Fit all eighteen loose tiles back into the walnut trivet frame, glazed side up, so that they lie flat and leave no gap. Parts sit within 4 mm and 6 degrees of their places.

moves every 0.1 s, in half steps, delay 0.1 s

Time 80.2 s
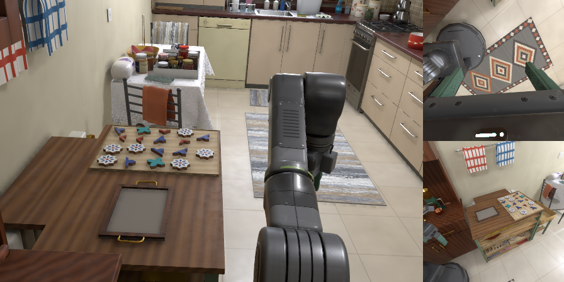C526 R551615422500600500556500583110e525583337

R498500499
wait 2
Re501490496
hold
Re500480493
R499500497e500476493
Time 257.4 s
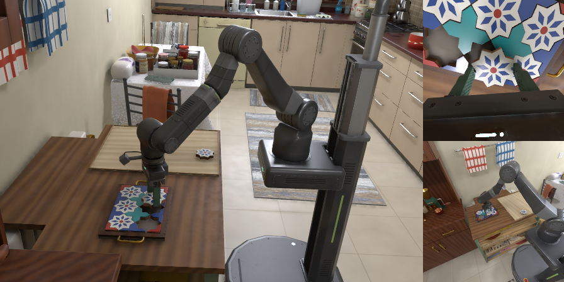C526 R460685516500600500464500593068e522565546

hold
hold
hold
hold
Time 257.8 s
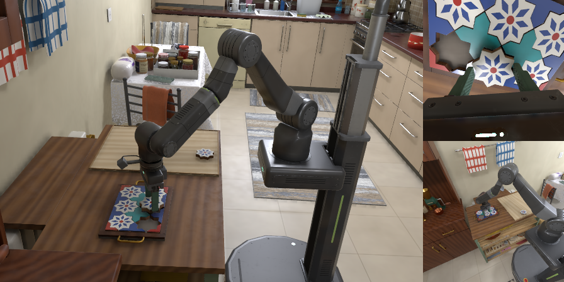C526 R459685514500600499463501593068e522566546

hold
R502498504
R501498506
hold
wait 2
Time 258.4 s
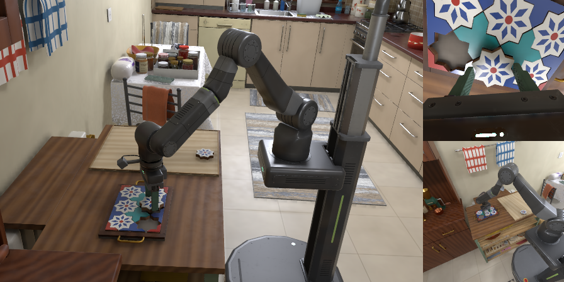C526 R459685514500600499463501593068e522566546

R503500502502498501500
R503504502
R503504502
R502504501
R502504501
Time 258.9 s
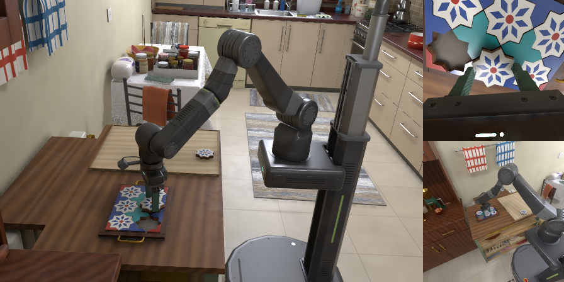C526 R460686514500600500463500593068e522566546

R502504501
R502502501
R501504503
R501504503
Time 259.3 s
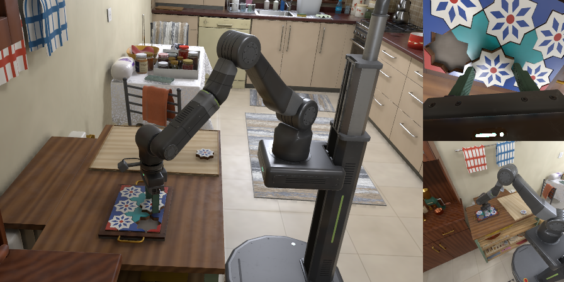C526 R460688514500600500463500593068e521567545

R502504501500500500510
R502502501500500500507
hold
hold
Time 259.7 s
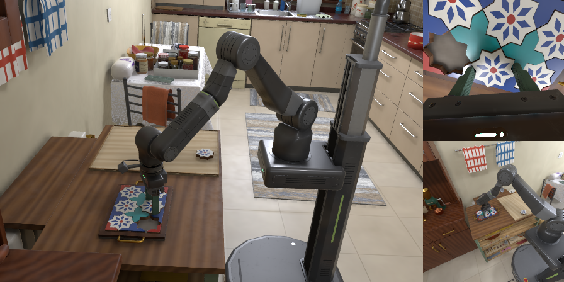C526 R459689514500600500463500593076e521568545

hold
hold
R508486513500498500500
R513476528500494500500
R524472551498492499500
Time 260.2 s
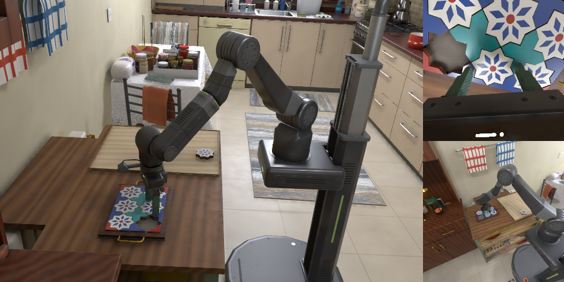C526 R460687516500600500461499592075e522565547

R533478574500494500500
R538482587500494500500
R542486592500492500500
R543490595500492500500
